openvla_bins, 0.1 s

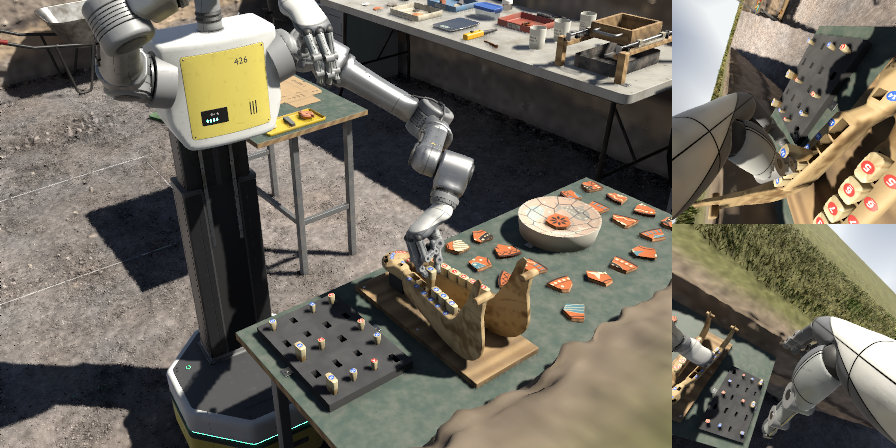R -36 -305 1377, 4 85 52, 48 44 -76, 104, tips 9 -10 133, 25 112 135, 7 113 135, -11 113 131. L 212 103 1580, 22 97 14, 88 -26 39, 6, tips 16 -34 134, 17 -64 136, 7 -47 74, -11 -45 65. Base. Camera 1055, -5 -85 -52

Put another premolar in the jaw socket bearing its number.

128 128 128 128 128 128 255 128 128 128 128 128 128 128 128 128 128 128 128 128 128 128 128 128 128 0 128 127 128 128 128 128 128 128 128 128 128 128 128 128 128
